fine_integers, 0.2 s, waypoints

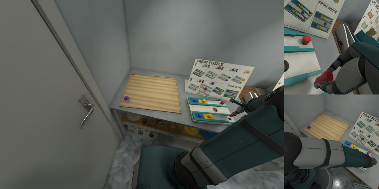R 422 -406 101, 1 0 -100, 64 -77 0, 12, tips 15 27 124, 15 63 126, 6 45 64. Base. Camera 16 183 678, 64 9 -76, 14 -99 0
42169,-40626,10059,29546,10677,88,1219,1516,2657,12438,1542,6266,12572,635,4485,6414,0,0,0

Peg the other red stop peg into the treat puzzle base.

41586,-41619,8649,29655,10424,-46,0,1606,3414,12272,1651,5483,12360,631,4486,6403,7,-1,2
